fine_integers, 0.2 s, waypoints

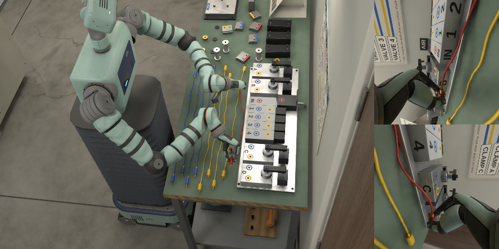R 510 -209 59, 2 -65 -76, 100 -5 7, 4, tips 12 27 105, 14 50 106, 6 37 56. L 510 185 59, 6 65 -75, -100 -1 -9, 4, tips 11 -27 105, 13 -48 106, 5 -38 53. Base. Camera 687 -1132 1615, -20 56 -80, 98 16 -13
51025,-20942,5914,18571,17232,-6188,357,1194,2725,10451,1368,4967,10564,555,3717,5557,50956,18546,5901,-18216,17412,5908,356,1075,-2687,10487,1331,-4785,10564,529,-3821,5299,0,0,0

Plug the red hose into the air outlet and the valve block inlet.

51244,-18335,7632,19653,17985,-4965,0,1341,3303,10308,1436,4424,10410,553,3714,5565,51286,18141,7527,-19531,17728,4525,0,1392,-4078,10077,1534,-3595,10136,527,-3817,5278,-5,-1,0
